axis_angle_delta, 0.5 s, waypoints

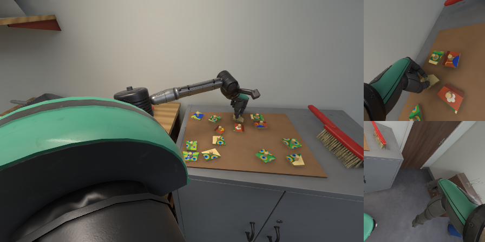R 320 -300 1205, 0 0 -100, 100 0 0, 96, tips 15 -12 123, 21 106 124, 4 106 125, -13 107 122, -28 104 102. L 573 469 932, 0 0 -100, -98 -22 0, 0, tips 15 -36 125, 16 -59 125, 7 -43 73, -10 -41 65, -22 -39 59. Base. Head 60 35. Camera 79 76 1357, 36 71 -60, 86 -50 -7

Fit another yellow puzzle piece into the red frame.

right position: 0.0 0.0 0.0; thumb: 0.0 0.0 0.0; index: 0.0 0.0 0.0; ring: 0.0 0.0 0.0
left position: 0.0 0.1 1.8; gripper: 0.0; thumb: 0.0 -0.7 -0.1; index: 0.1 0.7 -0.1; middle: 0.0 0.0 -0.6; ring: 0.0 -0.1 -0.5; little: 0.1 -0.1 -0.5
head: -0.1 0.0
